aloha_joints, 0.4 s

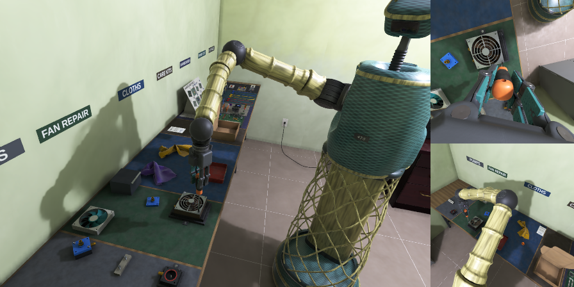R joints 122 49 37 94 -70 -62 32, 780 -413 237, 1 0 -100, 3 100 0, 30. Torso joints 819. Base. Camera 1353 160 858, -66 -58 -48, -68 73 6
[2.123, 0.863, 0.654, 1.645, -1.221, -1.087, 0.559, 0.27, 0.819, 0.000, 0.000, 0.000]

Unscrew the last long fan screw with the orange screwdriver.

[2.175, 0.816, 0.556, 1.647, -1.159, -1.032, 1.380, 0.00, 0.819, 0.000, 0.000, 0.000]
